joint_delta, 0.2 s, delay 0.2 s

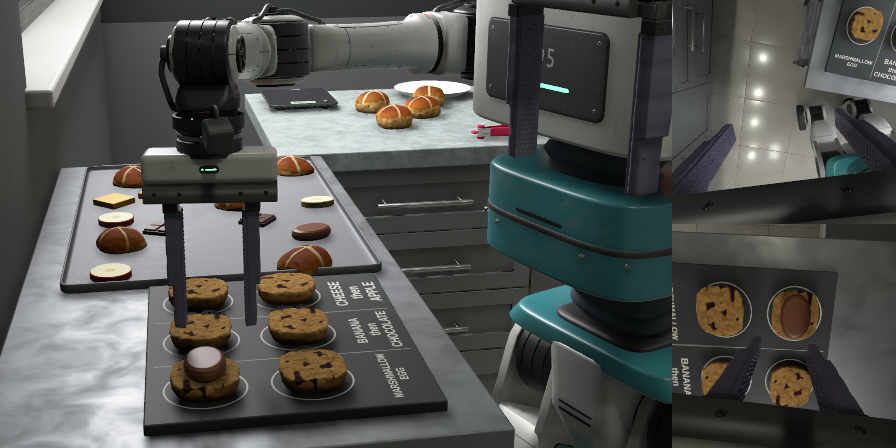R joints 91 6 -83 62 88 -94 -9, 549 -3 77, 3 5 -100, 91 -42 0, 58. L joints 134 60 -96 110 123 -112 55, 345 283 272, 0 0 -100, 0 -100 0, 128. Torso joints 366. Base. Camera 891 872 465, -46 -84 -30, -88 48 0

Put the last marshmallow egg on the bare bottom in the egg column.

R490678508773519462732500 L499501499503499502501500 T502 B500500500
